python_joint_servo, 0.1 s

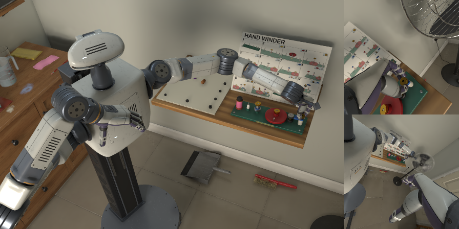R joints -67 130 126 118 -49 89 -172, 298 -119 458, -1 0 -100, 18 98 0, 96, tips 15 -12 123, 21 106 124, 4 106 125, -13 107 122, -28 104 102. L joints 47 72 -48 76 40 -87 89, 506 667 70, 0 1 -100, -4 -100 -1, 18, tips 16 -29 124, 24 -62 126, 6 -62 125, -10 -42 56, -22 -42 51. Torso joints 695. Base. Camera 935 -439 1186, -55 46 -70, 70 71 -9
right.servo_j([-1.163, 2.263, 2.200, 2.062, -0.847, 1.545, -3.006])
right.gripper.move(0.096)
right.move_thumb(0.015, -0.012, 0.123)
right.move_index(0.021, 0.106, 0.124)
right.move_middle(0.004, 0.106, 0.125)
right.move_ring(-0.013, 0.107, 0.122)
right.move_little(-0.028, 0.104, 0.102)
left.servo_j([0.814, 1.249, -0.829, 1.330, 0.702, -1.514, 1.559])
left.gripper.move(0.018)
left.move_thumb(0.016, -0.029, 0.124)
left.move_index(0.024, -0.062, 0.126)
left.move_middle(0.006, -0.062, 0.125)
left.move_ring(-0.010, -0.042, 0.056)
left.move_little(-0.022, -0.042, 0.051)
torso.move(0.695)
base.move(0.000, 0.000, 0.000)

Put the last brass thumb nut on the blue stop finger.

right.servo_j([-1.160, 2.267, 2.200, 2.057, -0.847, 1.547, -3.006])
left.servo_j([0.718, 1.422, -0.858, 1.434, 0.881, -1.112, 1.172])
left.gripper.move(0.003)
left.move_thumb(0.016, -0.043, 0.120)
left.move_index(0.023, -0.055, 0.124)
left.move_middle(0.006, -0.057, 0.123)
left.move_ring(-0.011, -0.042, 0.057)
left.move_little(-0.021, -0.042, 0.051)
torso.move(0.694)
